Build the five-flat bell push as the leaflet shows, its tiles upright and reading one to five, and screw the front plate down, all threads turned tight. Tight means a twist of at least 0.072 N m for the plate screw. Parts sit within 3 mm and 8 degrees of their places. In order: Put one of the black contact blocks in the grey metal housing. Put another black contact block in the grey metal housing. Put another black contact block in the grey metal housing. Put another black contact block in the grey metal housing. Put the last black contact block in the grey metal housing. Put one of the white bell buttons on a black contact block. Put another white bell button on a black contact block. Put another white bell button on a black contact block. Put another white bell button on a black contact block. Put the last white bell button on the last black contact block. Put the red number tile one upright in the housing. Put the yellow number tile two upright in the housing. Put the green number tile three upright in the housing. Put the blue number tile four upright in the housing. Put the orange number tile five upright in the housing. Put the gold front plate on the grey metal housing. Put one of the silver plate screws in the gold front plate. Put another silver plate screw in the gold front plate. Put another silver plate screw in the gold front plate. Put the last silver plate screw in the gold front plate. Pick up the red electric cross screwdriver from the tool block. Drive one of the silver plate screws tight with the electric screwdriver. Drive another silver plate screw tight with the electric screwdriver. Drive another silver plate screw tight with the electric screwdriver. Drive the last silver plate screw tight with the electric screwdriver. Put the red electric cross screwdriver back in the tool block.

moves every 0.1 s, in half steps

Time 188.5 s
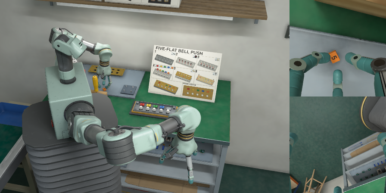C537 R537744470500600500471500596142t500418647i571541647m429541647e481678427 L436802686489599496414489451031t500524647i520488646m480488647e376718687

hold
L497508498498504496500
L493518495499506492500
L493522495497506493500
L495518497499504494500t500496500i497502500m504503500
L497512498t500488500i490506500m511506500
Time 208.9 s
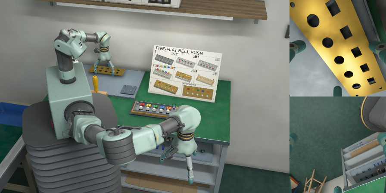C537 R537744470500600500471500596142t500418647i571541647m429541647e481678427 L435805735499600497521503598119t500567647i559466647m441466647e388722690

Lt500502500i496502500m504502500
Lt500503500i496502500m504503500
Li496502500m504503500
Li496503500m504503500
Li496503500m504502500
Li496503500m504502500
Li496502500m504502500
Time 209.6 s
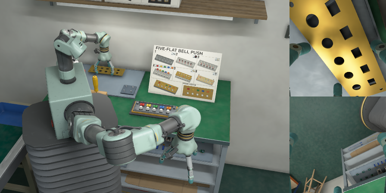C537 R537744470500600500471500596142t500418647i571541647m429541647e481678427 L435805735499600497521503598109t500570647i551471647m449471647e388722690

Li496502500m504502500
Li496502500m504502500
Li496502500m504503500
Li496502500m504503500
Li496503500m504503500
Li496503500m504502500
Li496503500m501500500
Li496503500m499500500
Lt500488500i495503500m505503500
Lt500480500i487508498m514509498
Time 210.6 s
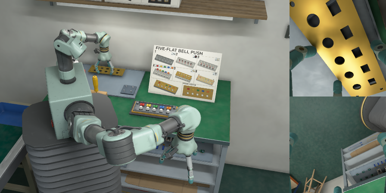C537 R537744470500600500471500596142t500418647i571541647m429541647e481678427 L435805735499600497521503598096t500569647i542475647m456474647e388722690

Lt500477500i481512496m520512496
Lt500484501i488509498m512510498
Lt500482499i490509497m512510497
Lt500481499i491510497m510511497
Lt500480499i490511497m510511497
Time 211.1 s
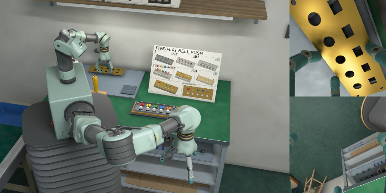C537 R537744470500600500471500596142t500418647i571541647m429541647e481678427 L435805735500600498521503598075t500561646i530477645m470476645e387722690

Lt500479499i490512497m510512497
Li489513496m510513496
Lt500477499i488513496m511514496
Li487514495
Lt500475498i486515494m512515495
hold
L498494499497502500500
L498486499
L500470493
L504444483
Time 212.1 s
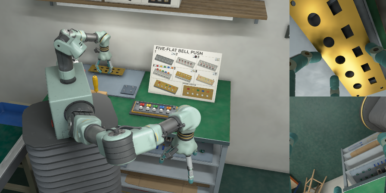C537 R537744470500600500471500596142t500418647i571541647m429541647e481678427 L435803735499600496522504598074t500560646i529476646m472476645e387722690

L514436459
L529444428
L541462400
L549478383
L552488378
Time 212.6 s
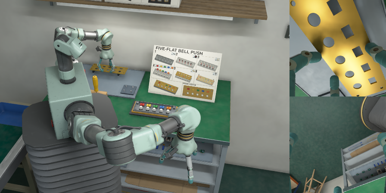C537 R537744470500600500471500596142t500418647i571541647m429541647e481678427 L441794721499600497522503598074t500560646i529476646m472476645e382718689

L555494377
L559496378
L564496381
L567496384
L572496387
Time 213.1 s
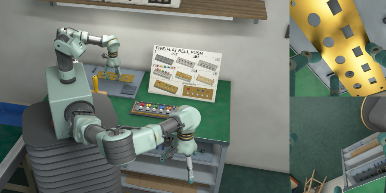C537 R537744470500600500471500596142t500418647i571541647m429541647e481678427 L454794697499600497522503598074t500560646i529476646m472476645e386720690

L578496389e573530515
L582496391501500498500e587530512
L584494395e599530509
L586494399e607532504
L589494401e615530500
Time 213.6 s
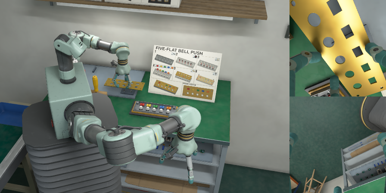C537 R537744470500600500471500596142t500418647i571541647m429541647e481678427 L470794675499600497521503598074t500560646i529476646m472476645e403726692

L591496402e619532494
L591496402e625532485
L591496402e628528478
L592494404
L592496404
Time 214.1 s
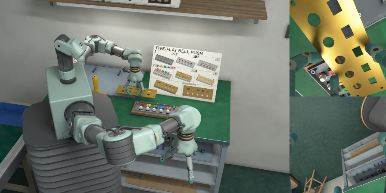C537 R537744470500600500471500596142t500418647i571541647m429541647e481678427 L489794655499600497522503598074t500560646i529476646m472476645e427732689

L592496404
L592496404
L590498404
L583504409
L570514425501500498500
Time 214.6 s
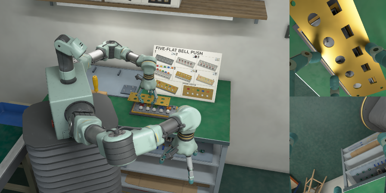C537 R537744470500600500471500596142t500418647i571541647m429541647e481678427 L508794636499600497522503598074t500560646i529476646m472476645e452735679

L548526449
L525528471
hold
hold
hold
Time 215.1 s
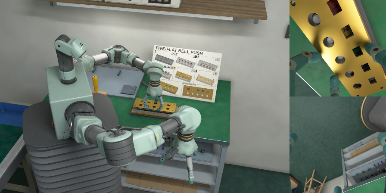C537 R537744470500600500471500596142t500418647i571541647m429541647e481678427 L515799629500600498521502598074t500560646i529476646m472476645e459739674

hold
hold
hold
hold
L496498502
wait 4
L498500503
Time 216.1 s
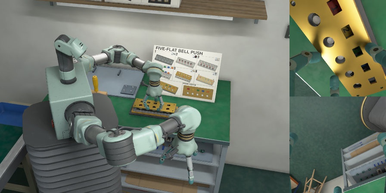C537 R537745470500600500471500596142t500418647i571541647m429541647e481678427 L515799629500600498522502598074t500560646i529476646m472476645e459739674

L499504504501498498500
L499508504
L500508503
L499508502
L498508499
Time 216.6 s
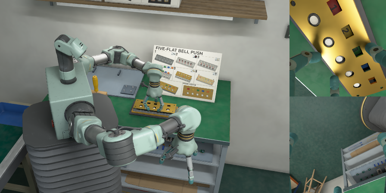C537 R537744470500600500471500596142t500418647i571541647m429541647e481678427 L515801630500600498521502598074t500560646i529476646m472476645e459740674

L497508500
L497508500
L497506500
L497504500
L497502500
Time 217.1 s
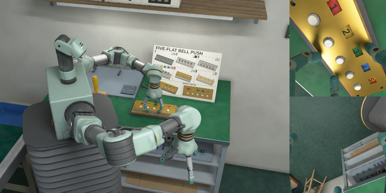C537 R537744470500600500471500596142t500418647i571541647m429541647e481678427 L515803630500600498521502598074t500560646i529476646m472476646e459741673

L497502500
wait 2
Lt500477499i486512495m512514495
Lt500485500i497505499m501507499
Lt500498501i516495502m483497502
Lt500505500i527491501m473491501
Lt500507500i530490500m470490500
